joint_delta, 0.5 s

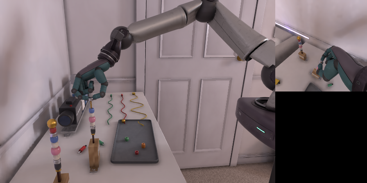R joints 46 53 62 84 -19 34 -3, 649 48 215, -11 41 -91, 97 25 0, 3, tips 18 33 106, 18 59 108, 7 43 67, -10 41 59, -22 41 54. Torso joints 627. Base. Camera 507 572 401, 1 -96 -28, -100 -1 0

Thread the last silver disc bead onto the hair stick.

R496516488509494479494497t500501499i500497499m500500500r500500500l501499501 B500500500
